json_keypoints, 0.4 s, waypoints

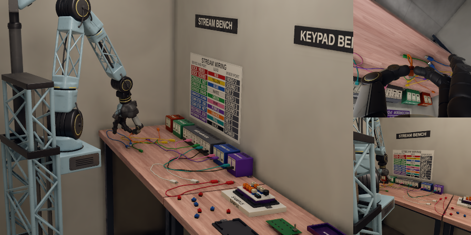R 504 171 111, 27 12 -95, -25 97 5, 7, tips 0 -17 159, 30 98 175, 0 13 161, -30 94 177. Base. Camera -899 -2158 818, 57 79 -23, 81 -58 1
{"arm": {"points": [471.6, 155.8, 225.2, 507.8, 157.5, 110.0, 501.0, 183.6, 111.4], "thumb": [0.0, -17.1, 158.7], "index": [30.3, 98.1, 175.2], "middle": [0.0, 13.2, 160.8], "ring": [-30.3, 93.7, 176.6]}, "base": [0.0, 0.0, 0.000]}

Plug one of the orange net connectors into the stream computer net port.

{"arm": {"points": [453.2, 48.6, 215.4, 488.6, 50.4, 100.3, 484.6, 70.0, 101.1], "thumb": [0.0, 0.0, 147.8], "index": [30.3, 94.9, 176.6], "middle": [0.0, -11.8, 143.8], "ring": [-30.3, 93.9, 176.6]}, "base": [0.1, 0.0, 0.000]}
